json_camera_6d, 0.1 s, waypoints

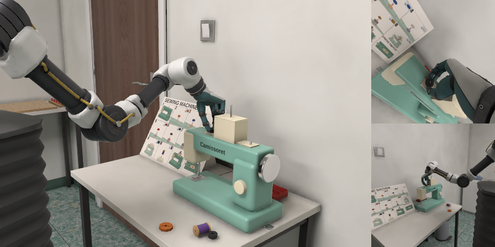R 89 10 1191, 17 98 8, 68 -18 71, 25, tips 13 26 124, 23 67 125, 5 65 125, -10 43 56, -22 42 51. Base. Camera 559, 1 -97 -24
{"arm": {"position": [0.089, 0.010, 1.191], "rotation": [-0.709, 0.066, 0.702, 0.684, -0.179, 0.707], "gripper": 0.025, "thumb": [0.013, 0.026, 0.124], "index": [0.023, 0.067, 0.125], "middle": [0.005, 0.065, 0.125], "ring": [-0.010, 0.043, 0.056], "little": [-0.022, 0.042, 0.051]}, "base": [0.000, 0.000, 0.000]}

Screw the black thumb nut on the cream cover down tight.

{"arm": {"position": [0.088, 0.011, 1.191], "rotation": [-0.719, 0.069, 0.692, 0.674, -0.179, 0.717], "gripper": 0.045, "thumb": [0.015, 0.017, 0.124], "index": [0.023, 0.077, 0.125], "middle": [0.005, 0.075, 0.126], "ring": [-0.010, 0.040, 0.060], "little": [-0.022, 0.041, 0.054]}, "base": [0.000, 0.000, 0.001]}
